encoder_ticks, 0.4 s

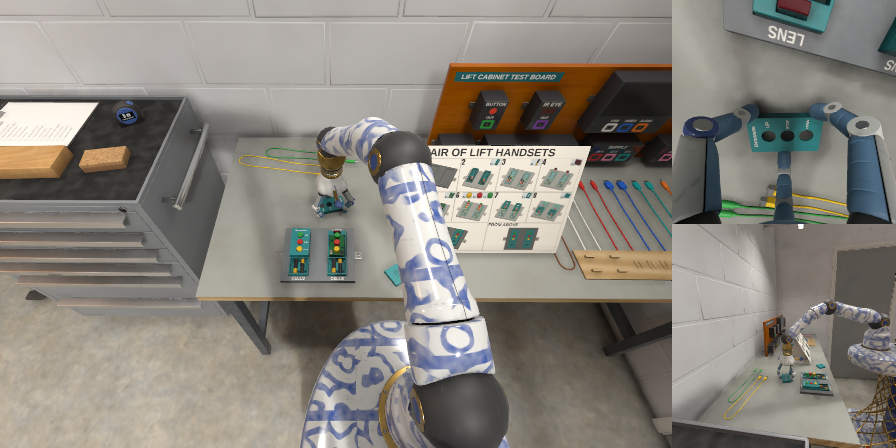R joints -7 67 16 64 -18 51 -47, 631 166 17, 0 1 -100, 29 96 1, 68, tips 0 -41 147, 36 20 147, -38 22 147. Torso joints 581. Base. Camera 13 151 795, 58 0 -82, 0 -100 0
1963,2807,2232,2778,1843,2631,1509,68,0,-41,147,36,20,147,-38,22,147,581,0,0,2048

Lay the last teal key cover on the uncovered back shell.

1963,2803,2232,2780,1844,2634,1509,50,0,-32,144,25,16,144,-23,13,143,581,0,0,2048
